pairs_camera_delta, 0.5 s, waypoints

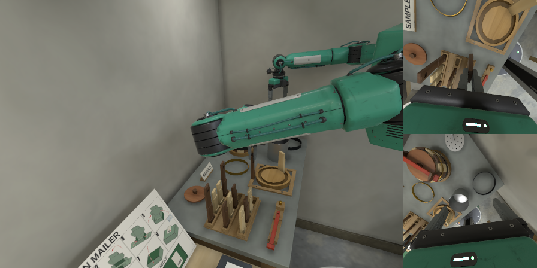R 453 -213 1293, 12 89 45, 86 -32 41, 110. L 229 101 983, 11 89 44, 94 5 -33, 10. Base. Camera 770, -11 -89 -44

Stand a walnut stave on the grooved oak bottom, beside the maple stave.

R: position x=+1 y=+0 z=+1 rotation rx=+0.0 ry=+0.0 rz=+0.0 | L: position x=+152 y=-94 z=+45 rotation rx=-1.9 ry=-15.0 rz=-8.2 grip=-10 | base forward=+0 left=+0 turn_left=+0.0
